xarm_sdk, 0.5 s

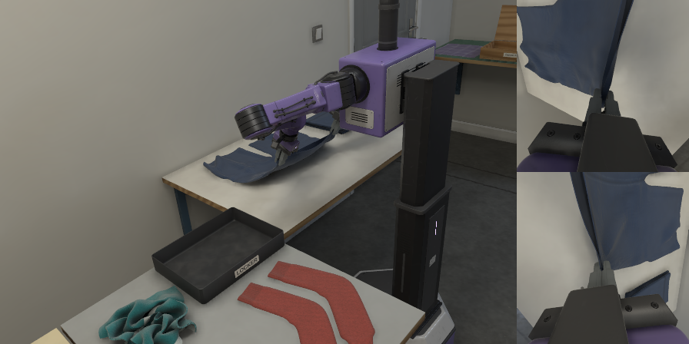R 368 -121 122, 40 9 -91, 91 -1 40, 4. L 372 222 121, 40 0 -91, -91 1 -40, 10. Base. Camera -743 1337 900, 66 -59 -46, -70 -71 -10
right.set_servo_cartesian([368.1, -120.8, 121.6, 156.1, -4.7, 91.7])
right.set_gripper_position(39)
left.set_servo_cartesian([371.6, 222.5, 121.1, -156.2, 0.1, -90.5])
left.set_gripper_position(95)
base.move(0.0, 0.0, 0.0)

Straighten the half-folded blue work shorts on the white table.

right.set_servo_cartesian([300.1, -120.6, 67.2, 162.2, -4.6, 91.2])
right.set_gripper_position(0)
left.set_servo_cartesian([303.6, 222.6, 66.6, -162.2, 0.1, -90.4])
left.set_gripper_position(0)
base.move(0.1, 0.0, 0.0)
